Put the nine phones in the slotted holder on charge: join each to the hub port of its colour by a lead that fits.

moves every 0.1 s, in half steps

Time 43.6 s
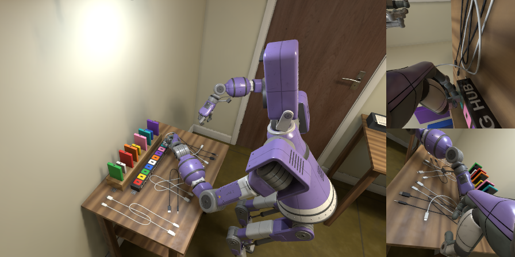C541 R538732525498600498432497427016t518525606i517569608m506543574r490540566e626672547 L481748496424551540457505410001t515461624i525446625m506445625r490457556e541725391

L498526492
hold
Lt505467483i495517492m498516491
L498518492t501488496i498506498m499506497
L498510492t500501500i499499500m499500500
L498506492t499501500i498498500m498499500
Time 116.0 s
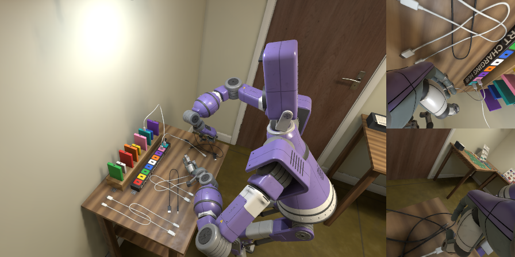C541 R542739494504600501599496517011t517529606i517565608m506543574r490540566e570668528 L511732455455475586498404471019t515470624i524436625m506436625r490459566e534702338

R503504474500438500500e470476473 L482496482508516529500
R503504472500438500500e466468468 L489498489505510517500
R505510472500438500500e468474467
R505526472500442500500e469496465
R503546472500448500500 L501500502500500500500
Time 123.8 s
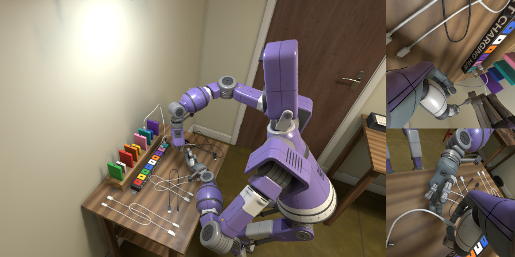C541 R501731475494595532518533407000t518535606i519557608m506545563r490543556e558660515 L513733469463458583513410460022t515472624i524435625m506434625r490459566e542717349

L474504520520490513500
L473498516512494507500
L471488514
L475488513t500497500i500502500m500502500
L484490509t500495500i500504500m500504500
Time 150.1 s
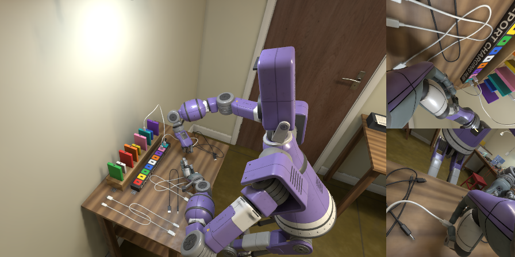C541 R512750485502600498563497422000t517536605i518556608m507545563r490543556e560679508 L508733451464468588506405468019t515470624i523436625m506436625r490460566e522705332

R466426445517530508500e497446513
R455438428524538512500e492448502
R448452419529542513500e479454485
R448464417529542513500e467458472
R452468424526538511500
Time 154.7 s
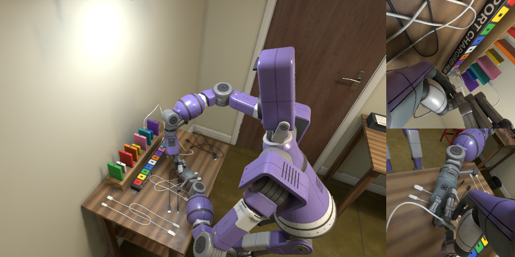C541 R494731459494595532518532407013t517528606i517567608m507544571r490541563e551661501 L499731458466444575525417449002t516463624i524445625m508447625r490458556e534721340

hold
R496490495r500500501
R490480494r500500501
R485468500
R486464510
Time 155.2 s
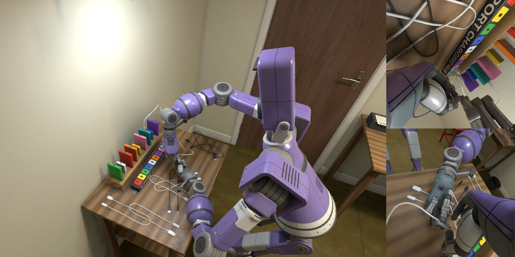C541 R493728459494595532518532407013t517527606i517567608m507544574r490540566e550660500 L499731458466444575525417449002t516463624i524445625m508447625r490457556e534721340

R486460518e499478498
R487462520e499478498
R492474515
hold
hold
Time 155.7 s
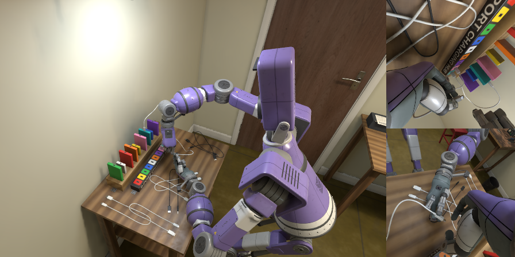C541 R490721462494595532518532407013t517527606i517567608m507544574r490540566e550656499 L499731458466444575525417449002t516463624i524445625m508447625r490457556e534721340

hold
R512504513498508501500 L497494503504498491500
R525508530494518502500 L492488508508494477500
R544512552488528503500 L487476514513490463500
R556514567485536504500e580508584 L486470516514486453500
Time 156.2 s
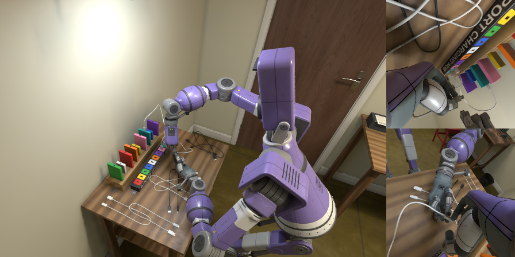C541 R493722466495595530510530405013t517527606i517567608m507544574r490540566e557657507 L497730459458445572518417447002t516463624i524445625m508447625r490457556e532720342

R566518579483542505500e600508588 L482466518516484446500
R569518582483544505500e608510580 L483466519517484443500
R574520585481546505500e618516573 L478462519519484443500
R574522587481546505500e627518562 L478462519519486441500
R575520589481548505500 L476460519519484441500
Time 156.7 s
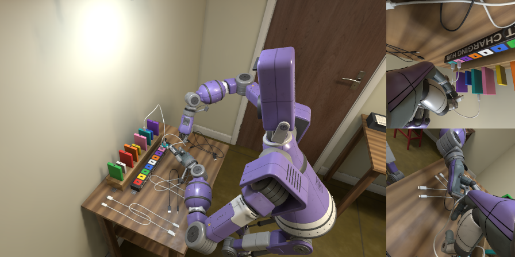C541 R513727488500599514468513406013t517527606i517567608m507544574r490540566e586660528 L490720463424466555484427433002t515463624i524445625m508447625r490457556e525717348

R572518586483546505500 L478460519519484441500
R571520582482544503500 L476460519519484441500
R565518575484540502500 L476458519519484441500
R552514558487532504500 L472462520519484441500
R536510540490524503500 L464464520519484441500
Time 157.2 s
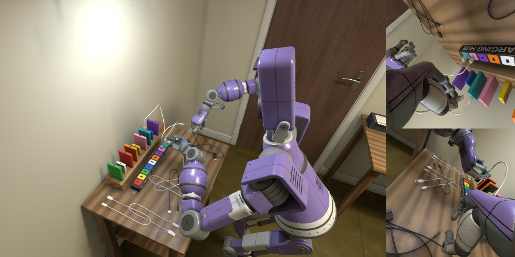C541 R529731507498600500436499423013t517527606i517567608m507544574r490540566e614664533 L484712468409503541463454419002t515463624i524445625m508447625r490457556e519713358

R519506522 L445470528519484441500
L425478536517484443500
L405488545516486446500
R500500500500500500500 L391496549517486450500
R500500500 L402510544513490463500
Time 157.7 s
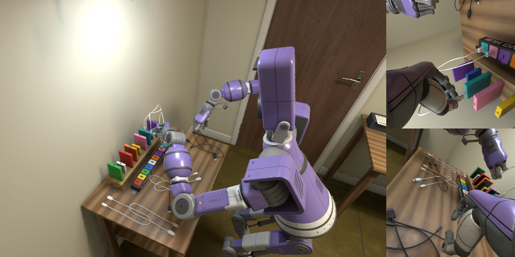C541 R532732510498600497432497426013t517527606i517567608m507544574r490540566e617665533 L464709477415542532460487409002t515463624i524445625m508447625r490457556e512704372

L419518535509492474500
L439526526
L455526517501498496500
L477520508500500500500
hold
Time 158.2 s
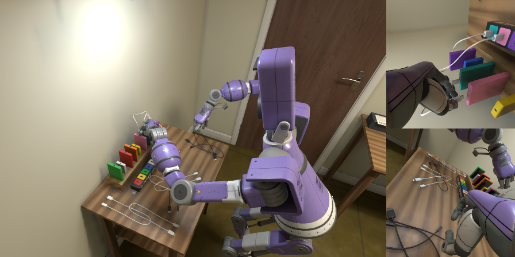C541 R532732510498600497432497426013t517527606i517567608m507544574r490540566e617665533 L450714483419551530463496407002t515463624i524445625m508447625r490457556e510698382

hold
hold
hold
hold
hold
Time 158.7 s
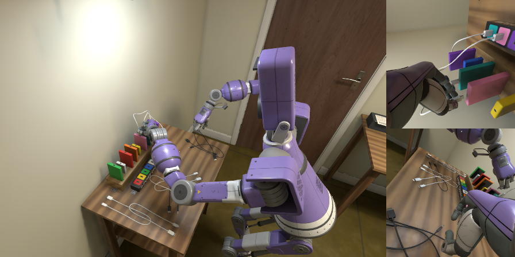C541 R532732510498600497432497426013t517527606i517567608m507544574r490540566e617665533 L450714483419550531462496407002t515463624i524445625m508447625r490457556e511698382

hold
hold
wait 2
L498502501503502497500
L498502501509502493500
L498502499510502493500
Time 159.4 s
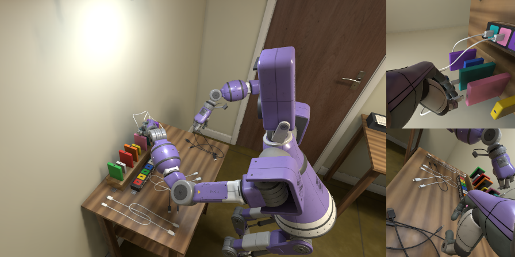C541 R532732510498600497432497426013t517527606i517567608m507544574r490540566e617665533 L450714483420551532462498408002t515463624i524445625m508447625r490457556e511698381

L499502498510500493500
L499504498
L500508500
L498510501
L498510501
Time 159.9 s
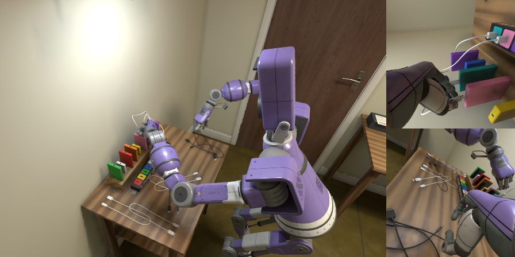C541 R532732510498600497432497426013t517527606i517567608m507544574r490540566e617665533 L449716483422552535462505408002t515463624i524445625m508447625r490457556e511700381

L498506501
L498504501501502502500
L500504500504502507500
L501506498506500515500
L505510496508500523500
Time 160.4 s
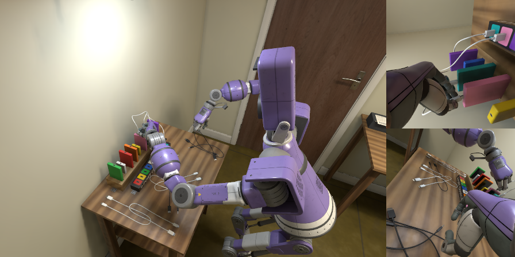C541 R532732510498600497432497426013t517527606i517567608m507544574r490540566e617665533 L449716483420547537461505408001t515463624i523446625m508447625r490457556e512701380

L507510496511500526500
L505508496507500519500
hold
hold
hold
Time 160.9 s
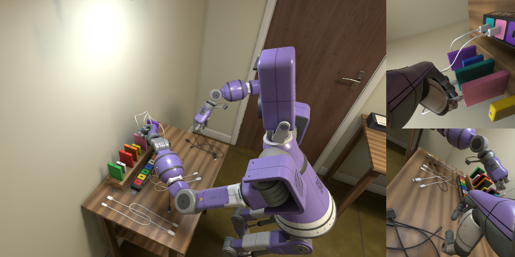C541 R532732510498600497432497426013t517527606i517567608m507544574r490540566e617665533 L450717483415535539460505408001t515463624i523446625m508446625r490457556e515706377

L500504500
L499504498502500499500t505467483i497515493m496516491
L499504496504500499500t505464481i497517492m496517490
L496506495505500496500m496518490
L497508497505500495500
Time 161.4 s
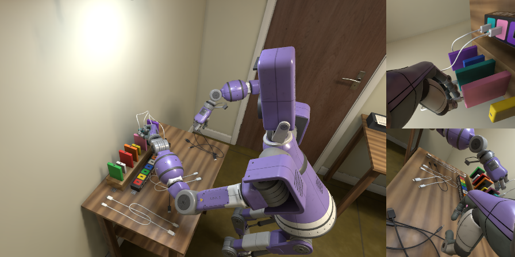C541 R532732510498600497432497426013t517527606i517567608m507544574r490540566e617665533 L450717483415534540460507409000t514463624i528449624m507446625r490457556e515707377

L496510495507502494500t506463481i492513494
L496514495507502496500m497519490
hold
L497512497501500498500i493515493
hold
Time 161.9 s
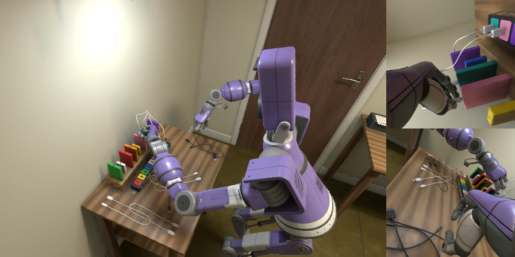C541 R532732510498600497432497426013t517527606i517567608m507544574r490540566e617665533 L450717483416534543459514410000t513462624i526449624m508446626r490457556e514706375

hold
hold
hold
L496512493t508457475i491517491m496524486
L493512491499500496500t509456473
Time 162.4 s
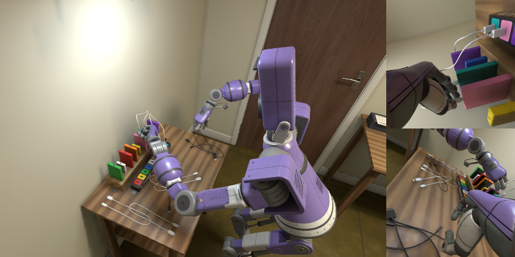C541 R532732510498600497432497426013t517527606i517567608m507544574r490540566e617665533 L450717482417534544459514410000t513462624i526449625m507446626r490457556e514706375

L493516491500500494500i492518490m496524485
L493518491502498493500t509456473i493520490m497525485
L493522491i494521489
L493524491501498496500
L492520492
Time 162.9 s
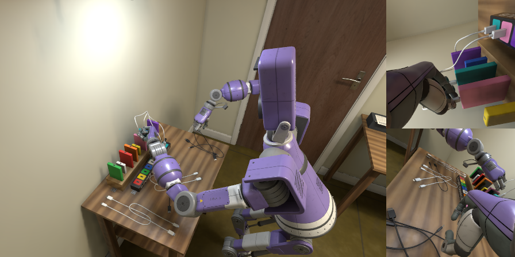C541 R532732510498600497432497426013t517527606i517567608m507544574r490540566e617665533 L450719482418535545460519411000t512461624i523447625m506445626r490457556e514706374

hold
L492518492
hold
hold
L494518493
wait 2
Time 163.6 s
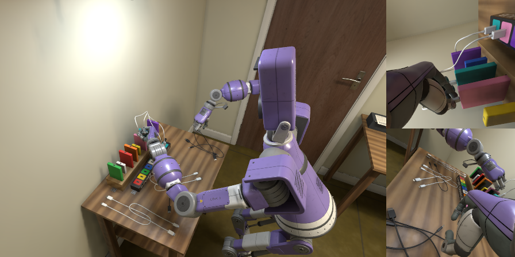C541 R532732510498600497432497426013t517527606i517567608m507544574r490540566e617665533 L450719481418535545459519411000t512461624i523447625m506445626r490457556e514706374

L492516494
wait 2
L492518494
L492520494
hold
Lt510457474m498525485
L492512494t508467483i497515492m499518489r500501502
L492506494t505489496i500502498m500504496r500502506
L492502494t504505500i502493500m501494499r500502506
